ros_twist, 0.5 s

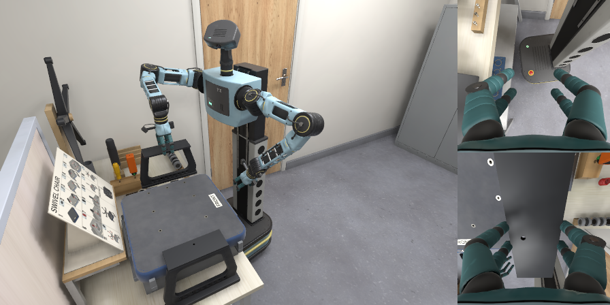R 427 2 1011, 0 0 -100, -20 -98 0, 74, tips 18 -44 131, 19 47 131, -19 47 132, -19 -44 132. L 132 227 781, -8 -55 -83, -99 14 0, 60, tips 19 38 131, 19 -38 131, -19 -38 131, -19 38 131. Base. Camera 836 1037 1635, -51 -68 -52, -79 61 -2

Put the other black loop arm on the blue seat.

right_twist: {linear: {x: 0.001, y: -0.003, z: -0.004}, angular: {x: 0.00, y: 0.00, z: 0.01}}
right_gripper: {position: 0.059}
right_thumb: {thumb_x: 0.000, thumb_y: 0.000, thumb_z: 0.000}
right_index: {index_x: 0.000, index_y: 0.000, index_z: 0.000}
right_middle: {middle_x: 0.000, middle_y: 0.000, middle_z: 0.000}
right_ring: {ring_x: 0.000, ring_y: 0.000, ring_z: 0.000}
left_twist: {linear: {x: 0.000, y: 0.000, z: 0.000}, angular: {x: 0.00, y: 0.00, z: 0.00}}
left_gripper: {position: 0.060}
left_thumb: {thumb_x: 0.000, thumb_y: 0.000, thumb_z: 0.000}
left_index: {index_x: 0.000, index_y: 0.000, index_z: 0.000}
left_middle: {middle_x: 0.000, middle_y: 0.000, middle_z: 0.000}
left_ring: {ring_x: 0.000, ring_y: 0.000, ring_z: 0.000}
cmd_vel: {linear: {x: 0.000, y: 0.000}, angular: {z: 0.000}}
